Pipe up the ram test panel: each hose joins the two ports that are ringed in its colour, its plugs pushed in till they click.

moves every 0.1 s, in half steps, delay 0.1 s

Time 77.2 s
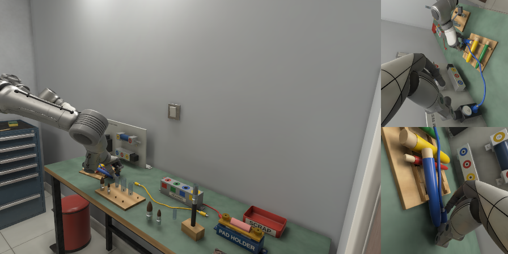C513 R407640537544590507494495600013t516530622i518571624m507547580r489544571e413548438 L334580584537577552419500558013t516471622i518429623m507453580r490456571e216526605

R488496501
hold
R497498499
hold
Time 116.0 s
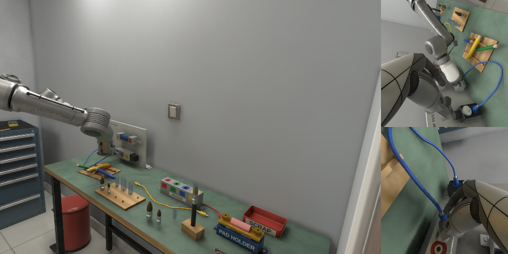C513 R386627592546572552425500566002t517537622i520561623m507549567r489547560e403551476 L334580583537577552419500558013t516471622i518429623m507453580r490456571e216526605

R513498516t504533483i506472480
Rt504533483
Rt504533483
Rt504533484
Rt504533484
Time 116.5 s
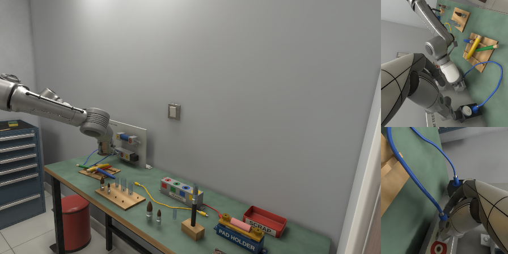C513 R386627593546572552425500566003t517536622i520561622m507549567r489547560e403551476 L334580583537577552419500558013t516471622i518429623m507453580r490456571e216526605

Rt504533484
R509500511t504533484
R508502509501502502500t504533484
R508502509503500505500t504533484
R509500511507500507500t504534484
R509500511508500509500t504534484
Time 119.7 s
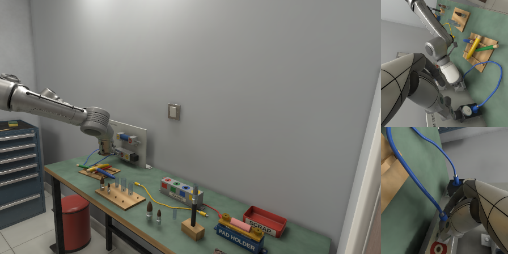C513 R386627593546572552425500566003t517535621i520560621m507549567r489547560e403551477 L334580583537577552419500558013t516471622i518429623m507453580r490456571e216526605

R513500513t504534484
R513500513t504534484
Rt504534484
Rt504534484
Rt504534484
Rt504534484
Rt504534484
R513500513t504534484
Rt504534484
R508498509t504534484
R505498504t504534484
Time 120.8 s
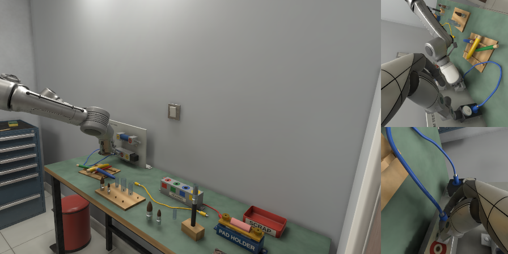C513 R387627594546572552425500566003t517535621i520560621m507549567r489547560e402551478 L334580583537577552419500558013t516471622i518429623m507453580r490456571e216526605

R502498499t504534484
R497498495t504534484
R497498495t504534484i506473481
Rt504533483i506473480
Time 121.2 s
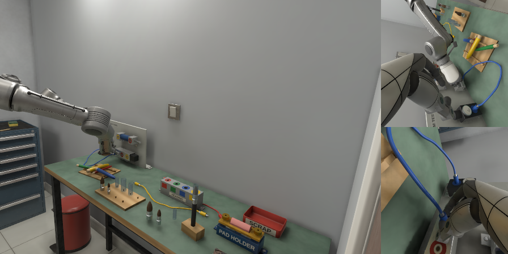C513 R387627593546572552425501566002t517536622i519560622m507549567r489547560e403550477 L334580584537577552419500558013t516471622i518429623m507453580r490456571e216526606

Rt504533483
Rt504533483
Rt504533483
Rt504533483
Rt503526489i505478486
Rt501509497i502492496
Rt500499500i501500500
Ri500501500
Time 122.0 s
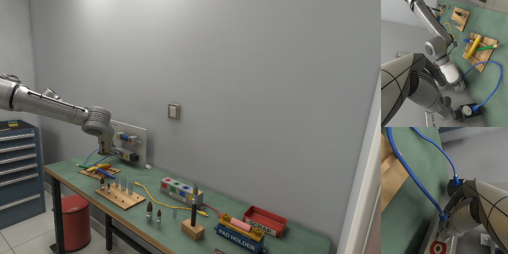C513 R387627593546572552425501566003t517536622i519561623m507549567r489547560e403550477 L334580584537577552419500558013t516471622i518429623m507453580r490456571e216526605

hold
Rt500500499i499501500
Rt500498500i500503500
Rt499496500i499507500m500499504r500498503
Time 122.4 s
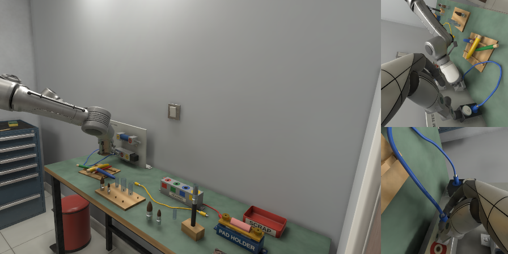C513 R386627593546572552425501566006t517533622i519563623m507549567r489547560e403550477 L334580584537577552419500558013t516471622i518429623m507453580r490456571e216526605

Rm500498507r500499505
Rt500499500i499504501m500498508r500499507
Rt500501500m500499507r500499506
Rm500500505r500499505
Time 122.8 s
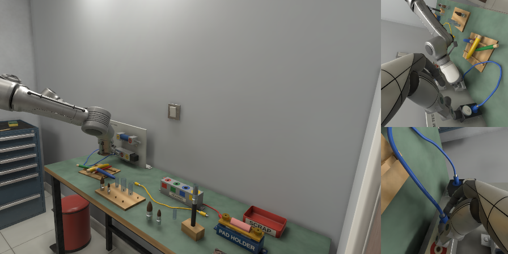C513 R386627593546572552425501566012t516530622i518569623m507547575r489546566e403550477 L334580584537577552419500558013t516471622i518429623m507453580r490456571e216526605

Rm500501504r500498504
R501496497t500501500
R499492496m500500501
R494482492
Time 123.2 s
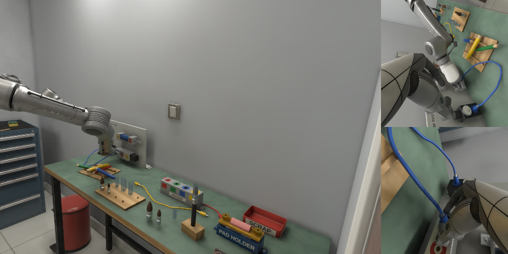C513 R386627593546572552425501566011t517531622i518570624m507547580r489543571e403550477 L334580584537577552419500558013t516471622i518429623m507453580r490456571e216526605

R489472483500502500500t500499500i500502500
R476460471500506500500t500498500
R465454458499512503500
R460462450498520504500e512458497
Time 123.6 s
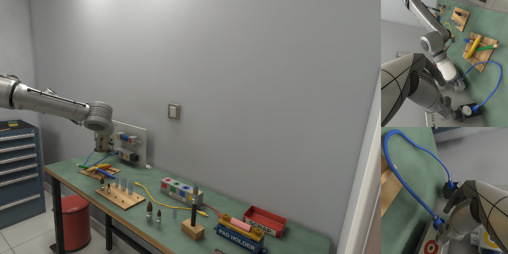C513 R383621588548572550427500568012t516530622i518571624m507547580r489543571e406544475 L334580584537577552419500558013t516471622i518429623m507453580r490456571e216526605

R457476447498526504500e507470500
R456490448499532506500e501490504
R455502446497536507500e494512506
R455506446497536507500e489526509
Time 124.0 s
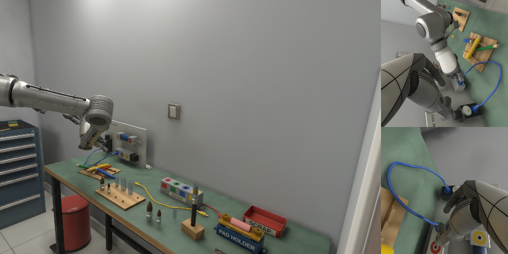C513 R374617577554575539443498582013t516530622i518572624m507547580r489543571e408538474 L334580584537577552419500558013t516471622i518429623m507453580r490456571e216526605

R455506446496538505500e487530513
R455506446496538505500e484536515
R455506446497538507500e481538518
R455510446497536507500e477542520
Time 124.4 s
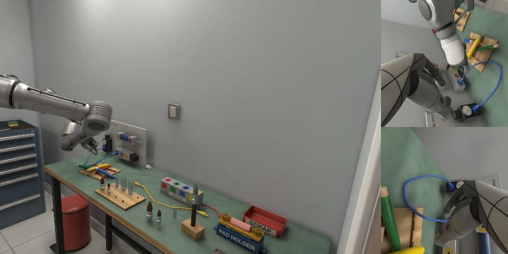C513 R365618565558578522467498594013t516530622i518572624m507547580r489543571e406544475 L334580584537577552419500558013t516471622i518429623m507453580r490456571e216526605

R460512450496536505500
R463522455498534504500
R468528463498530504500
R475528473498522504500
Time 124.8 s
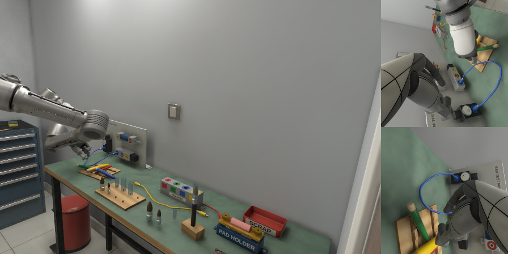C513 R357622554558581506492499600013t516530622i518572624m507547580r489543571e401554478 L334580584537577552419500558013t516471622i518429623m507453580r490456571e216526605

R483520482498514501500
R492510491
R498502497
hold
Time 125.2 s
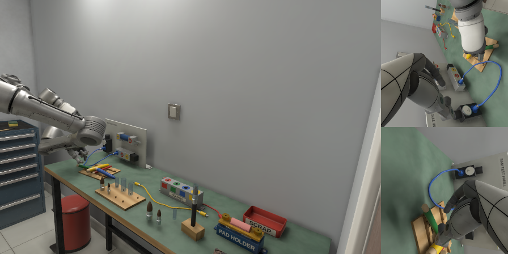C513 R354626551557582500501500600013t516530622i518572624m507547580r489543571e397561479 L334580584537577552419500558013t516471622i518429623m507453580r490456571e216526605

hold
R501504497501500502500
R501512497503502505500
R501522497506502506500e499510488
R502528496507500507500e500510486
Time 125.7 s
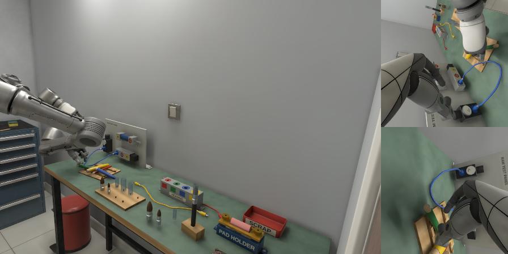C513 R354628551556583500502498600013t516530622i518572624m507547580r489543571e397562478 L334580584537577552419500558013t516471622i518429623m507453580r490456571e216526605

R501528497506500506500
R501524497
R499518496501500502500
R501510497501500502500
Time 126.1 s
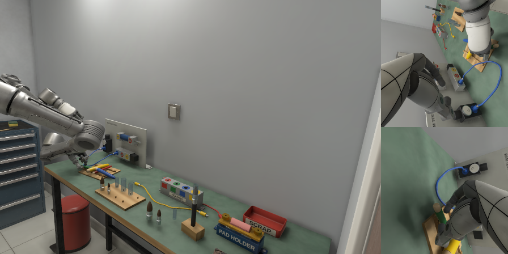C513 R355634550553585503502495600013t516530622i518572624m507547580r489543571e396565475 L334580584537577552419500558013t516471622i518429623m507453580r490456571e216526605

hold
R499500498
Rt501502500i500498500
Rt501505500i500495500
Rt501505500i500495500
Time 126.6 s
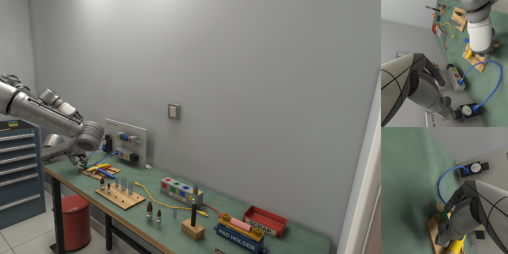C513 R355635550553585503502495600012t516531622i518571624m507547580r489543571e396566475 L334580584537577552419500558013t516471622i518429623m507453580r490456571e216526605

Rt501505500i500495500
Rt501505500i501495500
Rt501505500i501494500
Rt500501500i500498499
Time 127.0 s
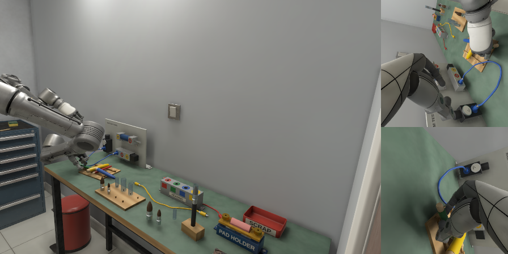C513 R355635550553585503502495600003t517537623i519565624m507547580r489543571e396566475 L334580584537577552419500558013t516471622i518429623m507453580r490456571e216526605

Rt501505498i501494497m500500499r500500499
Rt501510496i502489494m500500497r500500497
Rt501514494i502487493m500500496
Rt501513495r500500497
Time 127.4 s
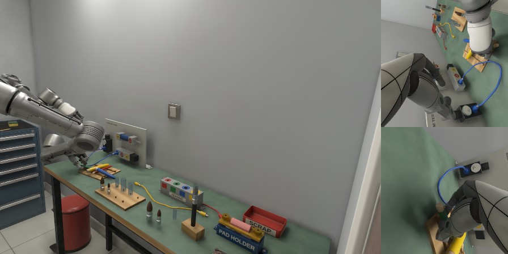C513 R355635550553585503502495600002t518537622i519564624m507547578r489543569e396566475 L334580584537577552419500558013t516471622i518429623m507453580r490456571e216526605

Rt501514495i502487494m500500497r500500497
Rt501514495m500500497r500500497
Rt501514495m500500497r500501497
Rt501513495m500500497r500501497
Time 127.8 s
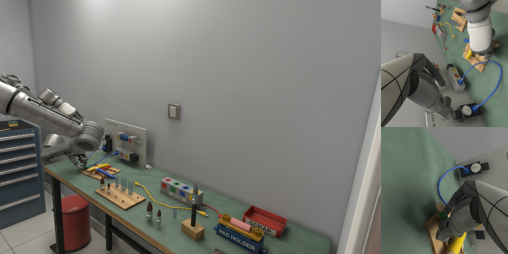C513 R355635550553585503502495600001t518538622i519563623m507547574r489543565e396566475 L334580584537577552419500558013t516471622i518429623m507453580r490456571e216526605

Rt501513495m500500497r500501497
R499496498t501513495m500500497r500501497
R496492498t501514495m500501497
R487490499497500499500t501514495r500501499
R477488498494498499500t501513495r500502499
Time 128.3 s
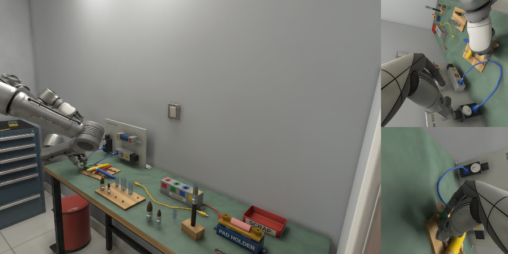C513 R354635550553585503502495600001t518538622i519563623m507547569r489545561e396566475 L334580584537577552419500558013t516471622i518429623m507453580r490456571e216526605

R472488497494494499500t501513495m500501499
R473490496492488498500t501513495
R484494494492478498500t501513495e508474512
R496494491493472497500t501514495e520464501
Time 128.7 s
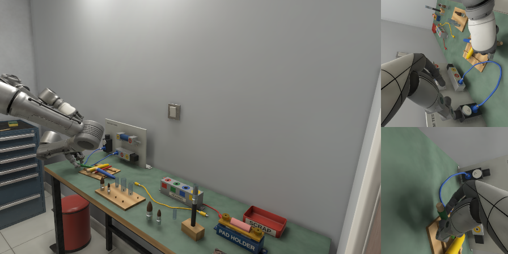C513 R349632550553585502497500600002t518538622i519563623m507549568r489547560e395565478 L334580584537577552419500558013t516471622i518429623m507453580r490456571e216526605

R505496489493468497500t501514495
R507498488492464496500t501513495
R508496487492464496500t501513495
R507496488493466497500t501513495
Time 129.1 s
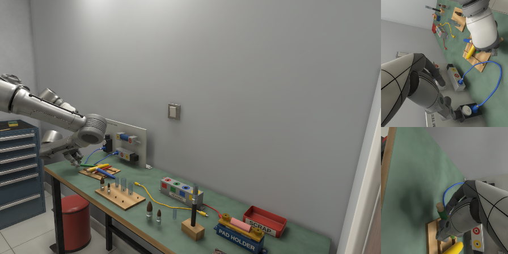C513 R349632549555583510474506596002t518538622i519563623m507549568r489547560e400558477 L334580584537577552419500558013t516471622i518429623m507453580r490456571e216526605

R507498488493466497500t501513495e523458487
R508498490495464496500t501513495e523456487
R508498490495464496500t501513495e519458490
R507500488494466494500t501513495e516462492
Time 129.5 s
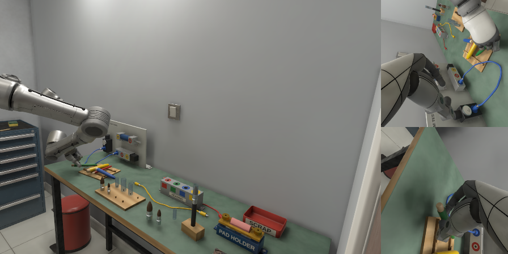C513 R351632547554582520450511586002t518538622i519563623m507549568r489547560e404549474 L334580584537577552419500558013t516471622i518429623m507453580r490456571e216526605

R507500486496466493500t501513495e515464490
R506500487496464493500t501513495
R507502488496464493500t501513495
R507500488497466495500t501513495
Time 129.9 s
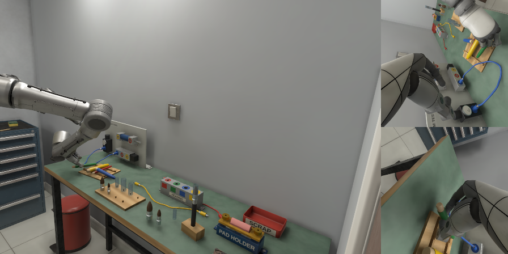C513 R352632545551580532430517569002t518538622i519563623m507549568r489547560e408542472 L334580584537577552419500558013t516471622i518429623m507453580r490456571e216526605

R507500488497468495500t501513495
R507500488497468495500t501513495
R506500491497476495500t501513495
R504500495498484497500t501513495
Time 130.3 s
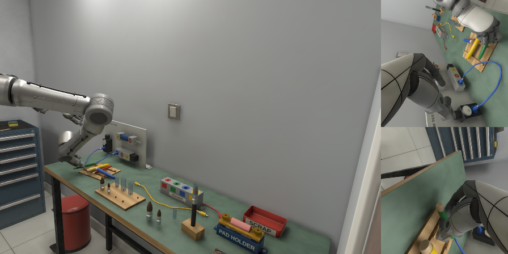C513 R354632544545579542416522549002t518538622i519563623m507549568r489547560e410536470 L334580584537577552419500558013t516471622i518429623m507453580r490456571e216526605

Rt501513495
Rt501513495
Rt501513495
Rt501513495
Rt501514495
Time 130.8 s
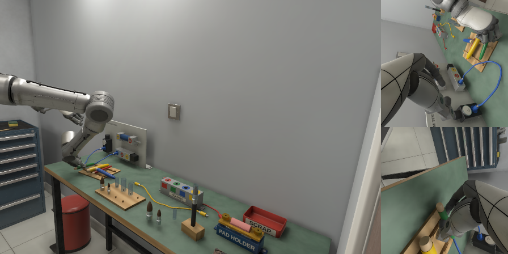C513 R354632543543579544413524543002t518538622i519563623m507549568r489547560e410534470 L334580584537577552419500558013t516471622i518429623m507453580r490456571e216526605

R499498503498500501500t501514495
R504500509495500503500t501513495
R507500517492500503500t501513495
R510500522492500503500t501513495
R512500526t501514495
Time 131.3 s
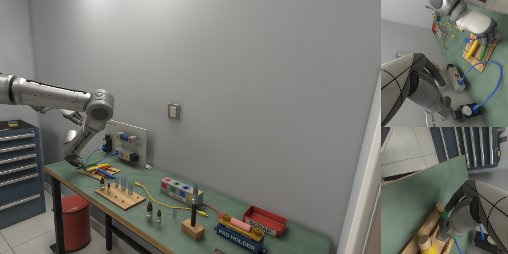C513 R355633546542581542413524542002t518538622i519563623m507549568r489547560e409532473 L334580584537577552419500558013t516471622i518429623m507453580r490456571e216526605

R515500526t501513495
R513500523t501513495
R512502518502500499500t501513495e494498513
R510506515508500494500t501513495
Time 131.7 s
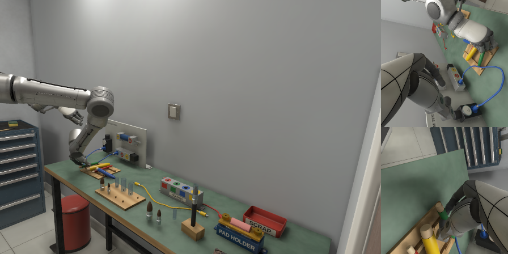C513 R358633551541582540412524542002t518538622i519563623m507549568r489547560e408530476 L334580584537577552419500558013t516471622i518429623m507453580r490456571e216526605

R507510510514500493500t501513495
R502510503514500493500t501514496
R503506501513502494500t501510497i502490496
R502506499509500496500t500503499i500497499
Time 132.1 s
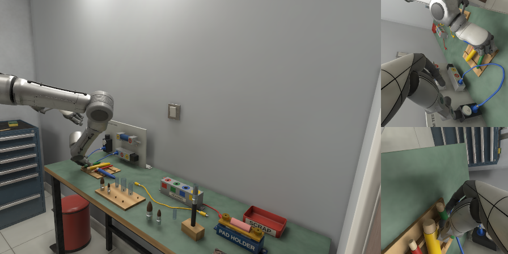C513 R359635554545577546413524544002t518538622i519563623m507549568r489547560e408535474 L334580584537577552419500558013t516471622i518429623m507453580r490456571e216526605

Rt500500499i500500499
R501504497t500499500i500500499
Ri500501500
Rt500499500i500501500
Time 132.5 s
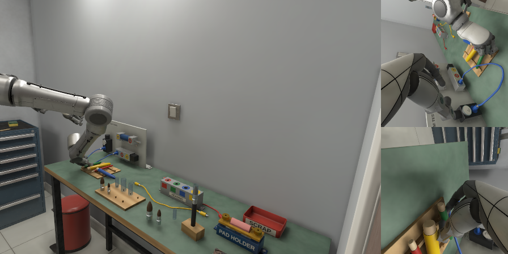C513 R359635554547574549414525545004t517536622i518565623m507549568r489547560e408538473 L334580584537577552419500558013t516471622i518429623m507453580r490456571e216526605

Rt500497500i500503500
hold
hold
Rt500498500
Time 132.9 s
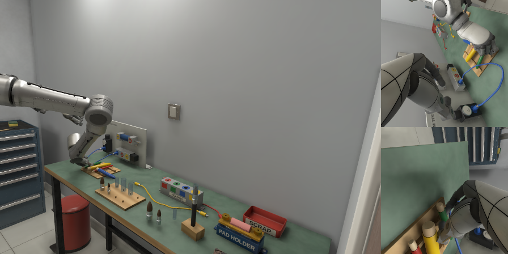C513 R359635554547574549414525545008t517534622i518568624m507549568r489547560e408538473 L334580584537577552419500558013t516471622i518429623m507453580r490456571e216526605

Rt500499499
hold
hold
hold
Ri499500500
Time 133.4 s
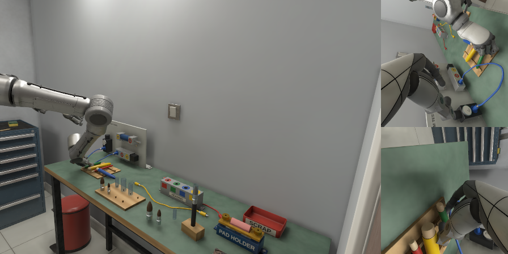C513 R359635554546574549414524545010t517532621i518568623m507549568r489547560e408538473 L334580584537577552419500558013t516471622i518429623m507453580r490456571e216526605

hold
R498498497t500501501
R498496497i500498500m500498513r500496511
Rt500503501i500495500
Rt501504500i501495500r500498509
Rt501504500i501495500
Rt500501500i500499500
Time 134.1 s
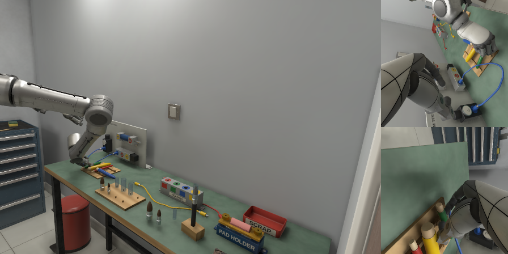C513 R359635554546574549414524545005t517535622i519564624m507546580r489543571e409538472 L334580584537577552419500558013t516471622i518429623m507453580r490456571e216526605

Rt500504499i500495498m500500499r500500499
Rt501509497i502491495m500500497r500500497
Rt501510497i502490495m500500496
Rt500505498i501495497m500500496r500500497
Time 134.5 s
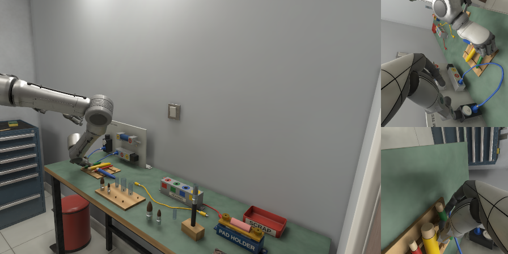C513 R359635554546574549414524545003t517536622i519563624m507547579r489543570e409538472 L334580584537577552419500558013t516471622i518429623m507453580r490456571e216526605

Rt500504499m500500497r500500497
Rm500500497r500500497
Rt500505499m500500497r500500497
hold
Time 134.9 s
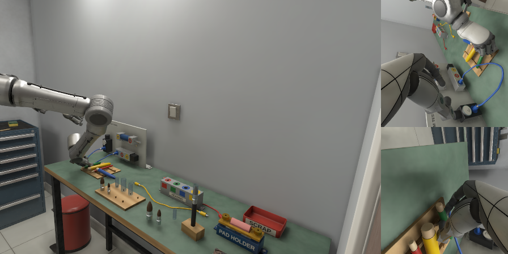C513 R359635554546574549414524545003t517536622i519563623m507547574r489544566e409538472 L334580584537577552419500558013t516471622i518429623m507453580r490456571e216526605

R499496498498500501500m500500497r500501497
R500490500494500506500
R498484501491502508500m500500497r500501497
R498480501489502512500
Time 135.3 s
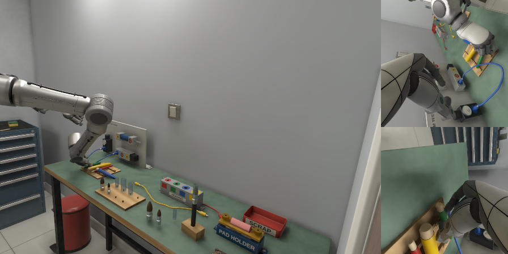C513 R359634554545576548413523544003t517536622i519563623m507547571r489544563e409536473 L334580584537577552419500558013t516471622i518429623m507453580r490456571e216526605

R499480506490506514500m500501498r500501498
R504486517498512516500
R503494527505518516500
R503498529510520515500t501506498i501495498m500501499r500501500
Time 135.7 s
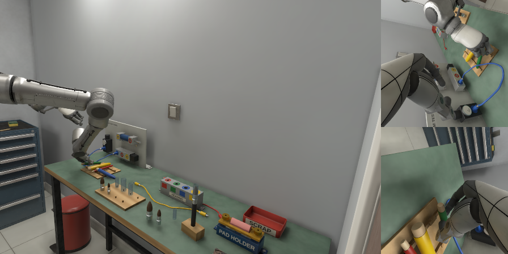C513 R359631556539582541414517547003t517536622i519563623m507548568r489545560e409532474 L334580584537577552419500558013t516471622i518429623m507453580r490456571e216526605

R502500528513518513500t500505498
R502506518513512506500
R499512506514506496500t501506498
R497516499517502489500t500505499
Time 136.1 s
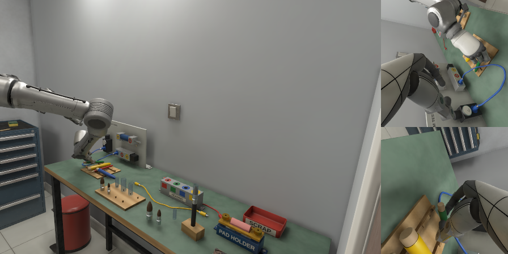C513 R360632562537583543419506559004t517536622i519563623m507549568r489546560e409542469 L334580584537577552419500558013t516471622i518429623m507453580r490456571e216526605

R498516497518500488500
R498512497515500490500
R499508498510500493500t500503499i500497499
R499502498t500501500i500499500
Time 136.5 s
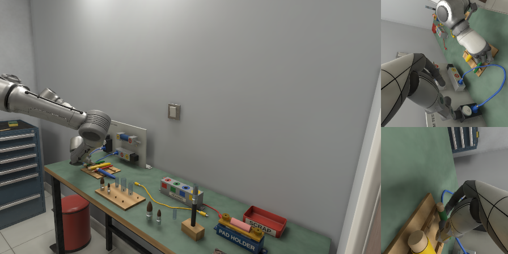C513 R360635562543574551420505560004t517536622i519563623m507549568r489546560e407553464 L334580584537577552419500558013t516471622i518429623m507453580r490456571e216526605

Rt500499500i500501500
R499498498
Rt500499499i500501499
Rt500499500
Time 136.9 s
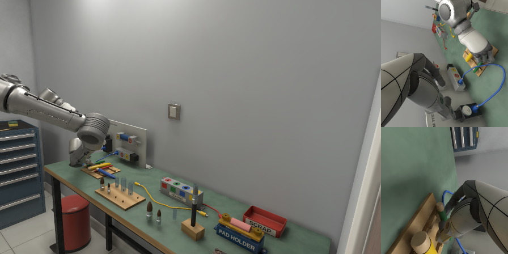C513 R360635562544573552420505560006t517535622i519564624m507549567r489546560e406555463 L334580584537577552419500558013t516471622i518429623m507453580r490456571e216526605

Rt500497500i500502500
hold
Rt500499500
Ri500502500m500499504r500499503
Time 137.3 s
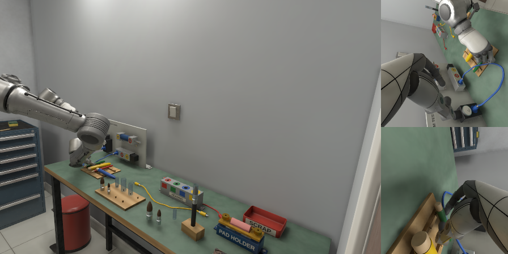C513 R360635562544573552420505560009t517532622i519566623m507549568r489546560e406555463 L334580584537577552419500558013t516471622i518429623m507453580r490456571e216526605

Ri499502500m500499506r500498506
Rm500500506r500498507
Rm500499505
R499496498
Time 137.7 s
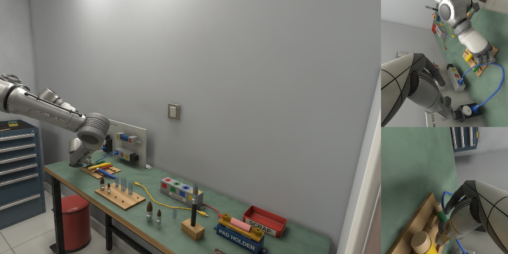C513 R360635562544573552420505560009t517532622i518568623m507548573r489544566e406555463 L334580584537577552419500558013t516471622i518429623m507453580r490456571e216526605

R498488497
R498478497m500500502r500500501
R498466497500504500500m499500503r500499502e508472512
R495458496499510503500t499497500i499504500r500499503e507468514
